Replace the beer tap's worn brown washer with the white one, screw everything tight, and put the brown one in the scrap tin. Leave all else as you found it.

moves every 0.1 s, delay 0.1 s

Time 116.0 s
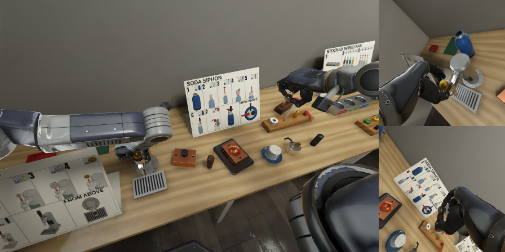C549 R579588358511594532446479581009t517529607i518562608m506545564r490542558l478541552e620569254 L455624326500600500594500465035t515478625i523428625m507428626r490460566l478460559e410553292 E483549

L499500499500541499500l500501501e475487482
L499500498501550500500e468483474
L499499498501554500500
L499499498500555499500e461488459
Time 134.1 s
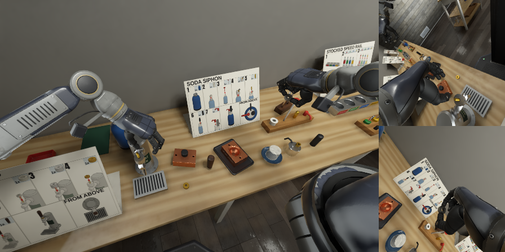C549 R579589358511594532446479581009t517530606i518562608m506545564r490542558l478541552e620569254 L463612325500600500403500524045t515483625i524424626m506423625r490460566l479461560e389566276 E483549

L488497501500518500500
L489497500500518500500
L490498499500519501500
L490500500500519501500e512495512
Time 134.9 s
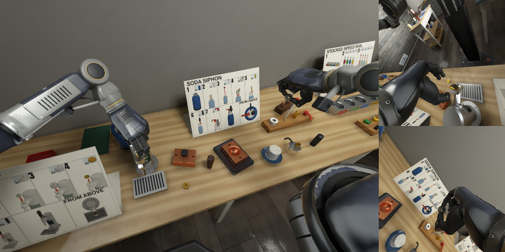C549 R579588357511594532446479581009t517530606i518562608m506545564r490542558l478541552e620569254 L455614326500600500423500564045t515483625i524424626m506423625r490460566l479461560e396565283 E483549

L498524499500501500500e502512500
L500524498e502512500
L500523498e502512500
L499521499e502511500
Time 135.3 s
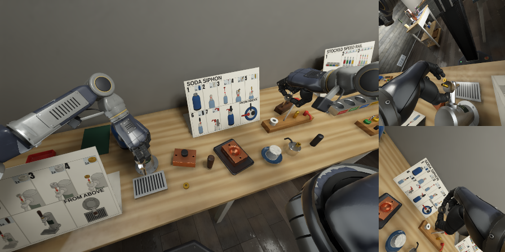C549 R579588357511594532446479581009t517530606i518562608m506545564r490542558l478541552e620569254 L455625326500600500424500565045t515483625i524424626m506423625r490460566l479461560e397570282 E483549

L499516499e502509500
Rt500501500 L499508499e501504500
hold
hold
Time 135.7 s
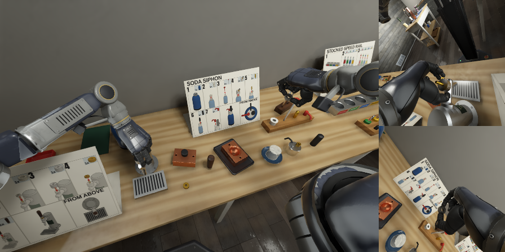C549 R579588357511594532446479581009t517529607i518562608m506545564r490542558l478541552e620569254 L455630326500600500424500565045t515483625i524424626m506423625r490460566l479461560e397572282 E483549

hold
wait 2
L500499499
hold
hold
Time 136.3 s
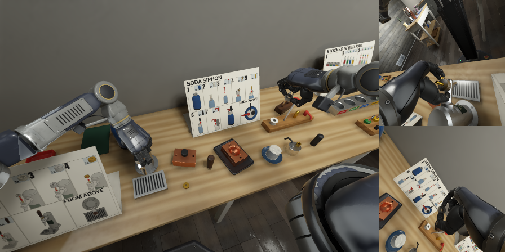C549 R579588358511594532446479581009t517529607i518562608m506545564r490542558l478541552e620569254 L455629326500600500424500565045t515483625i524424626m506423625r490460566l479461560e397572283 E483549

hold
L499500499500499500500t500492500i500508500m500507500
Lt500488500i500512500m500512500
L499500499501499500500t500492500i500508500m500509500
L499500499501499500500t500492498i499503499m500503499r500500499l500500499
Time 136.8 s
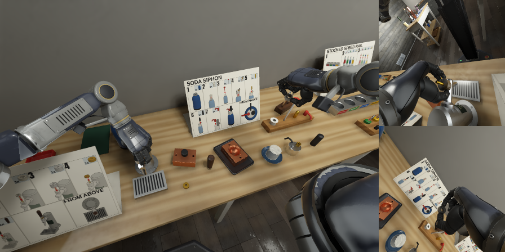C549 R579588357511594532446479581009t517529607i518562608m506545564r490542558l478541552e620569254 L455629326500600500423500564030t515476625i524431626m506431626r490460566l479461560e397572282 E483549

L499500499500499500500t502479493i498508497m500506496r500500497l500500498
Lt503468488i498515495m500513494l501500497
Rt500502498 L500499499500499500500t503468488i498516495m500514494r500500497
Lt503468487i498518494m499516494r500500497l501499497
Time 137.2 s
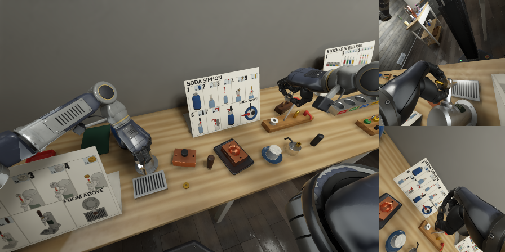C549 R579588357511594532446479581009t518529607i518562608m506545564r490542558l478541552e620569254 L455630326500600500422500563027t516473624i524432625m506431624r490460563l479461557e397572282 E483549

Lr500500497
L500499498500498500500r500500497l500500498
L500499498500490500500r500499497l500500498
L500499498500481499500
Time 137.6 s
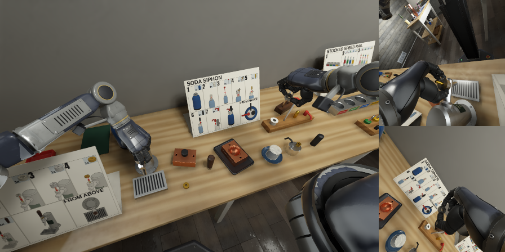C549 R579588357511594532446479581009t518530606i518562608m506545564r490542558l478541552e620569254 L455630326499600500418500558026t515473624i524432625m505432624r490460559l479461554e395573281 E483549

L500499498501475499500e483502483
L500499499501472500500r500499498l500499498
L500499499500467500500
L500499499500461500500e478499471
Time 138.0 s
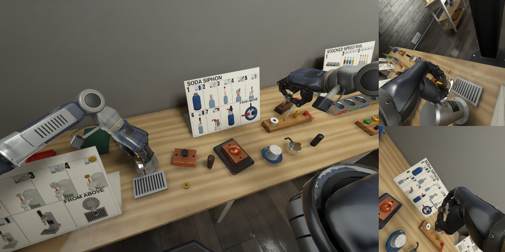C549 R579588357511594532446479581009t518530606i518562608m506545564r490542558l478541552e621569254 L455630326499600500403499525026t515473624i524432625m505432624r490459557l479460552e389574274 E483549

L500499499500455500500t504468487r499499499l500499499
L500499500501451500500e480478473
L500499500501456499500
L500499500501465499500e493469491
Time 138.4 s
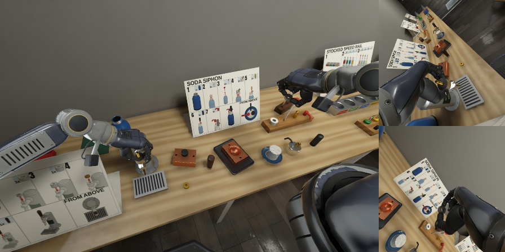C549 R579588358511594532446479581009t518530606i518562608m506545564r490542558l478541552e620569254 L455630326499600500409499459026t515473624i524432625m505432624r490458556l478459551e380570262 E483549

L500499500500470500500
L500499500500471500500e503465504
L500499500500471499500
L500499500500471499500
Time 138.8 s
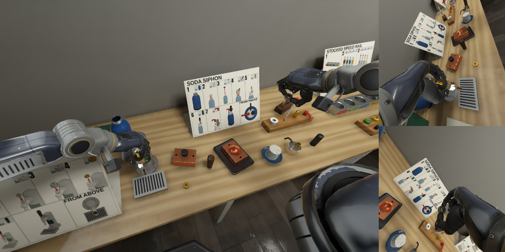C549 R579588358511594532446479581009t518530606i518562608m506545564r490542558l478541552e620569254 L455629326499600500436499423026t515473624i524432625m505432624r490458556l478458551e379555261 E483549

L500499500500471500500
L500499500500468500500
L500499500500460500500
Re500500500 L499499500501452500500e521522532
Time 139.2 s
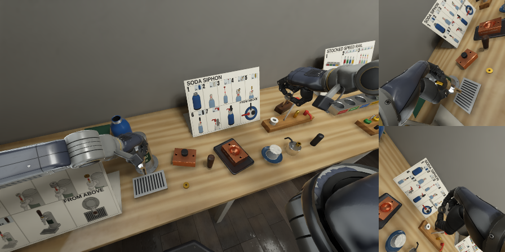C549 R579588358511594532446479581009t518530606i518562608m506545564r490542558l478541552e620569255 L455629326500600499477499403026t514473624i524432625m505432624r490458556l478458551e380556264 E483549

L499499501501447501500
L499499501500445501500e540521544
L499499501500444501500e543518541
L498499500500445501500e545504537
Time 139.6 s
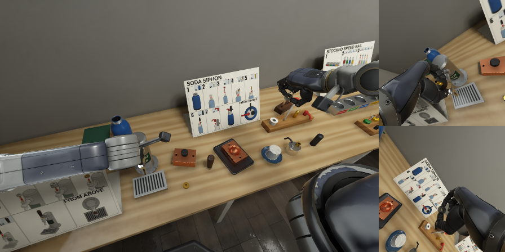C549 R579588358511594532446479581009t518530606i518562608m506545564r490542558l478541552e620569255 L455630326501600500561500421026t513474624i524433625m505433624r490458556l478458551e396568283 E483549

L498499499499451501500e541483531
L498499499499460501500t507466487m501514495r500499500e534475523
L498499499500476501500e519483512
L498499499500491500500
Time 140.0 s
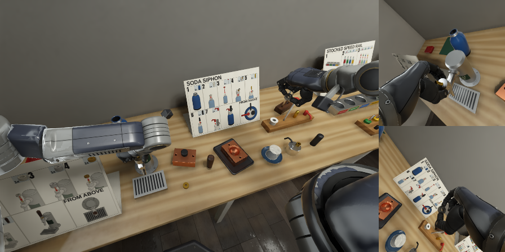C549 R579588358511594532446479581009t518530606i518562608m506545564r490542558l478541552e620569254 L455630326500600501593500464026t512474624i524433625m506432625r490457556l478458551e408563292 E483549

L498499499499498500500
hold
L499500499500500500500
Lt508466487m500515494
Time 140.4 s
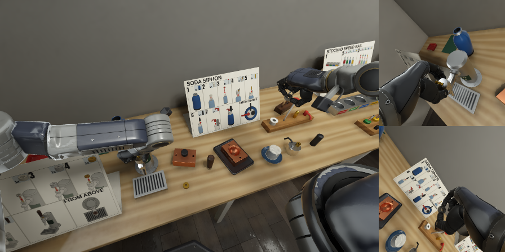C549 R579588358511594532446479581009t518530606i518562608m506545564r490542558l478541552e620569254 L455630326500600501595500468026t513474624i524433625m506432625r490457556l478458551e410561293 E483549

hold
hold
Lt509468488m499514495
Lt508472491i498513497m499512496e501507500
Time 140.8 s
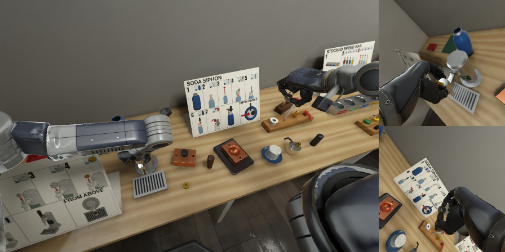C549 R579588358511594532446479581009t518530606i518562608m506545564r490542558l478541552e620569254 L455630326501600501595500467026t513474624i524433625m506432625r490457556l478458551e410561293 E483549

L500500499499499501500t508476492i498512497m500510496e501515500
L499500500t507479494i498510497m500509497e500519499
Lt503490498i499505499m500505499e500513499
L498499499t499500500i500500499m500501500
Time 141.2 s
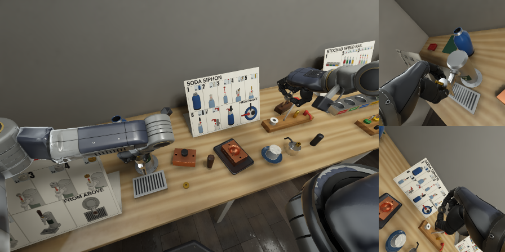C549 R579588358511594532446479581009t518530606i518562608m506545564r490542558l478541552e620569255 L455629327500600501595501468027t514475624i524433625m505432625r490457556l478458551e409567292 E483549

L499499499499499500500t499501500i500498500m500498500e501495501
Lt500502500i500497500m500497500e502490502
Lt501502499i500496500m500496499
Lt501506499i500494500m500494500r500501502l500501502
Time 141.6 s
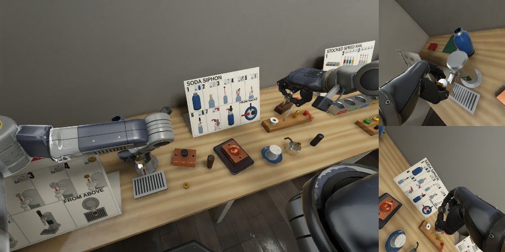C549 R579588358511594532446479581009t518530606i518562608m506545564r490542558l478541552e620569254 L455629326500600501595500469032t513477624i524430625m505429625r490457556l478458551e410564292 E483549

L498500497500509500500t501505500i500496500m501497500r501503504l500501503
L498500498500525500500t501503501r500502506l501503504e486489492
L499500498500540500500r500501503l501501505
L499499498500550500500t500499500r500500502e466480476
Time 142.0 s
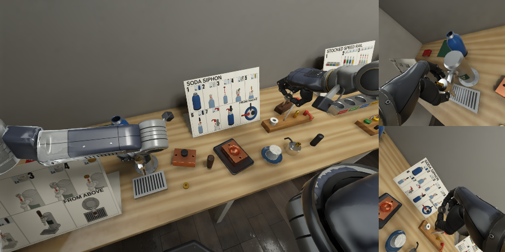C549 R579588357511594532446479581009t518530606i518562608m506545564r490542558l478541552e620569254 L455630326500600500579501439042t515482624i524426625m506426625r490460562l479461555e403561289 E483549

L499499498500554500500t500499500r500500502l500500503
L499499498500555500500e460481461
L500500498499554499500r500500502l500500502e464480459
L500500499499552499500r500500502e472478462
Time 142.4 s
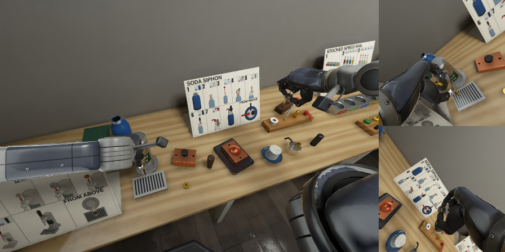C549 R579588358511594532446479581009t518530606i518562608m506545564r490542558l478541552e620569254 L455629326499600500519500402041t515481624i524426625m506426625r490460563l478461558e391554278 E483549

L499499499500546499500r500500502
L499498499501534499500r500500502e493478482
L499498500501525499500
L500499500500522499500
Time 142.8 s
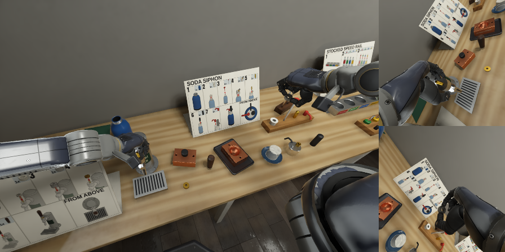C549 R579588358511594532446479581009t518530606i518562608m506545564r490542558l478541552e620569254 L455629326499600500455499411041t515481624i524426625m506426625r490460566l478461559e384542265 E483549

L499499500500521499500e502492498
L499499500501522500500e492515494
L499500500501523500500e484537490
L499500499500524500500e485550491
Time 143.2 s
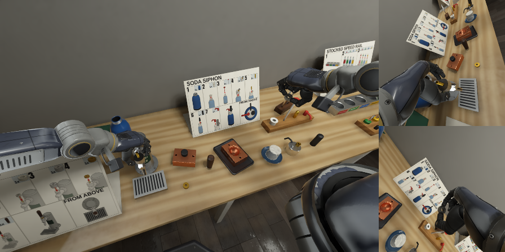C549 R579588358511594532446479581009t518530606i518562608m506545564r490542558l478541552e620569254 L455629326499600500432500427041t515481624i524426625m506426625r490460566l478461559e383542264 E483549

L499500498500525500500e489554492
L500499498500527500500e498552499
L500499499500535500500e507552507
L500500499500545500500
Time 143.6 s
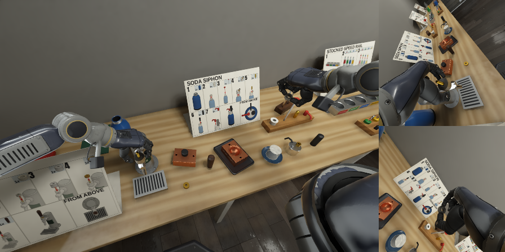C549 R579588358511594532446479581009t518530606i518562608m506545564r490542558l478541552e620569254 L455629326500600500406500466041t515481624i524426625m506426625r490460566l478461559e380569262 E483549

L500501499500551500500
L500500499500554500500t500498500i500501500m500501500e530503541
L500499499500551500500t500495500i500509500m500509500
L500499499500544501500t500495500
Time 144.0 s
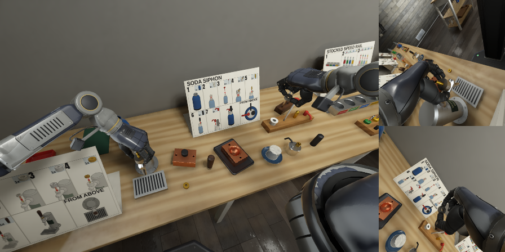C549 R579588358511594532446479581009t518530606i518562608m506545564r490542558l478541552e620569254 L455629326501600500409501541036t515479624i524428625m506428625r490460566l478461559e391574276 E483549

L500499498500529501500t500495500i500504500m500504500e522493523
L499499499501512501500t500499500i500499500m500499500
L498500499501503501500t500494499i499502500m500501500r500500499
Lt501489497i499507498m500506498r500500497l501500498
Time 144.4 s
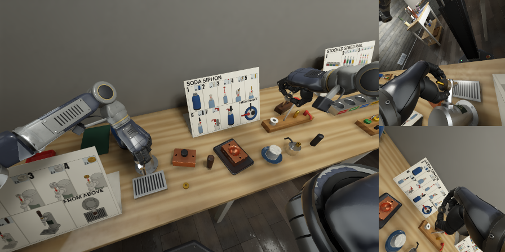C549 R579588357511594532446479581009t518530606i518562608m506545564r490542558l478541552e620569254 L455629326500600500423500564030t515477625i524431625m506432625r490460566l478461559e396572282 E483549

L499500499500489501500t501483496i499510498m500509497
L499500499500472500500t501485496r500500497l501500497
L499499499500458500500t501484496i499509498m499509497r500500497e471504468
L498499499500449500500r500500497l501500498
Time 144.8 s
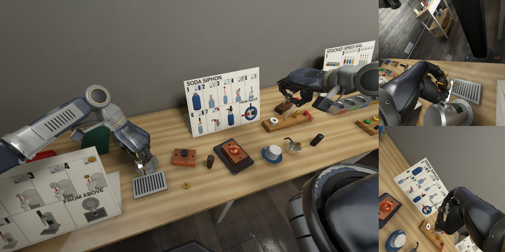C549 R579588357511594532446479581009t518530606i518562608m506545564r490542558l478541552e620569254 L455629326500600500405500532027t515475624i524433625m506433625r490460562l479461556e389574274 E483549

L498500499501446500500t502484496r500500497l500500498e471494462
L499499499501447500500r500500497l500500498e475483466
L499499499501453500500e483472477
L499500499501463499500r500499497l500499498
